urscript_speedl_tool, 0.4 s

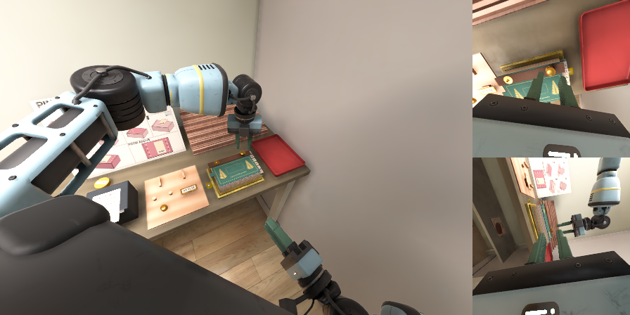R 89 425 151, -56 1 83, -1 -100 0, 22. L 27 404 440, 0 100 0, 100 0 -5, 30. Base. Head 22 47. Camera 515, 0 73 68, 100 0 0

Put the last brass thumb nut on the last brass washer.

speedl(in_tool([0.000, 0.000, 0.000, 0.00, 0.00, 0.00]), a=5) # right
rq_move(205) # right
speedl(in_tool([-0.057, -0.079, -0.001, 0.00, 0.00, -0.59]), a=5) # left
rq_move(185) # left
set_base([0.000, 0.000, 0.000])
set_head([0.00, 0.00])
